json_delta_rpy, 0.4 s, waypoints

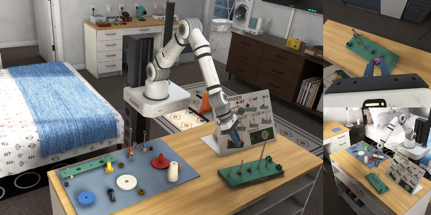R 700 37 1035, 52 26 -81, 44 -90 0, 18. Base. Camera 1436 -959 1811, -71 52 -47, 56 83 8

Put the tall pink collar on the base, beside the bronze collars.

{"arm": {"position": {"x": 47.7, "y": 78.6, "z": 49.1}, "rotation": {"roll": 0.3, "pitch": -0.3, "yaw": 3.1}, "grip": 0.00}, "base": {"forward": -0.1, "left": 0.0, "turn_left": 0.0}}
